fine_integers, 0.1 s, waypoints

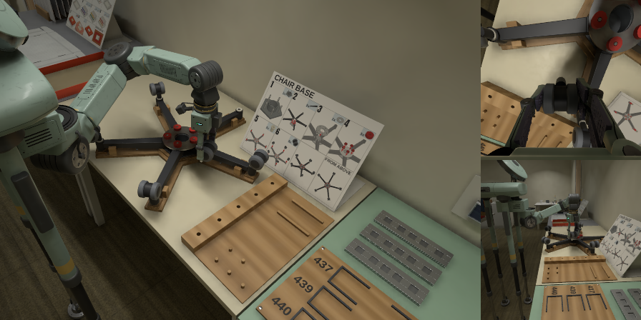R 571 -179 139, -2 2 -100, 87 49 0, 52. Base. Camera 38 -827 828, 55 51 -66, 71 -70 6
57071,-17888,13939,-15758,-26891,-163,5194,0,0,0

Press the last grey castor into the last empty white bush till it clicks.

63265,-11436,13912,-12202,-28704,-184,4280,-30,-2,0
